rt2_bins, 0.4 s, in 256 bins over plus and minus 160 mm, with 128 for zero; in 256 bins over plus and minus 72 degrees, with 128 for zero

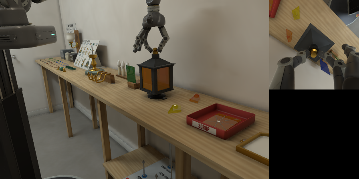R 625 238 262, 0 0 -100, -94 33 0, 24, tips 0 -26 175, 30 98 174, 0 22 178, -30 98 175. Base. Camera 565 -871 382, -5 96 -29, 100 3 -6

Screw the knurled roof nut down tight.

0 128 127 128 128 129 192 206 128 125 128 128 131 127 128 129 128 128 131 127 128 128 128
